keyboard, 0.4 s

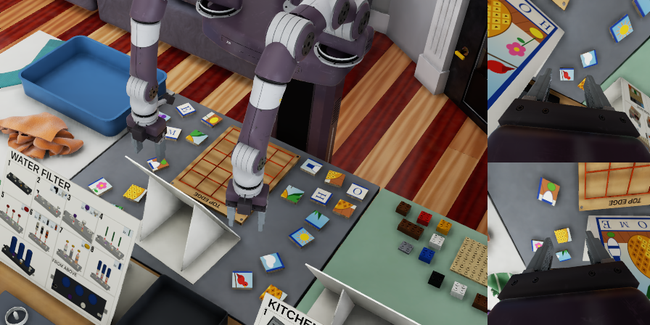R -223 1245 1305, 1 100 1, 88 0 -47, 62. L 40 1229 1049, 1 100 2, 98 0 -19, 62. Base. Camera 1389, 2 70 71, 100 -3 0

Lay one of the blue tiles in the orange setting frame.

R> a40 f77 s21 q2 L> a10 f90 s50 q9
